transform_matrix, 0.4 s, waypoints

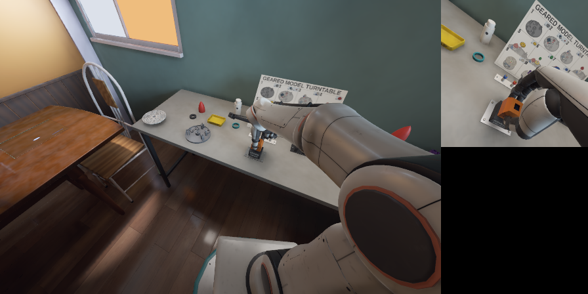R 574 28 85, 0 0 -100, 91 -42 1, 37, tips 22 38 176, 34 95 177, 9 96 178, -14 60 80, -31 59 73. Camera 21 163 635, 68 6 -73, 8 -100 0
matrix: 0.418 0.908 0.005 0.574 0.908 -0.418 -0.002 0.028 0.000 0.005 -1.000 0.085; gripper: 0.037; thumb: 0.022 0.038 0.176; index: 0.034 0.095 0.177; middle: 0.009 0.096 0.178; ring: -0.014 0.060 0.080; little: -0.031 0.059 0.073

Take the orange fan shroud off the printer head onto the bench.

matrix: 0.418 0.908 0.002 0.570 0.908 -0.418 -0.003 0.020 -0.003 0.003 -1.000 0.126; gripper: 0.023; thumb: 0.025 0.071 0.165; index: 0.032 0.078 0.173; middle: 0.008 0.078 0.171; ring: -0.015 0.061 0.079; little: -0.030 0.059 0.072
